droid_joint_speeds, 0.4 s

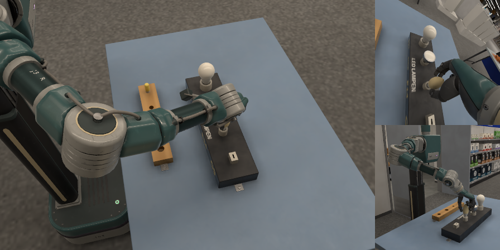R joints 78 59 -101 84 115 -39 -50, 566 -236 118, 0 0 -100, 52 85 0, 40, tips 15 19 124, 24 74 125, 7 74 125, -10 40 66, -21 39 60. Torso joints 779. Base. Camera 347 -770 874, 12 58 -81, 97 -23 -2

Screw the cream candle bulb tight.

[-0.15, -0.57, 0.39, -0.99, 0.31, -1.51, -1.97, 0.59, 0.000, 0.000, 0.000, 0.000, 0.000, 0.000, 0.000, 0.000, 0.000, 0.000, 0.000, 0.000, 0.000, 0.000, 0.000, 0.000, 0.000, 0.000, 0.000]
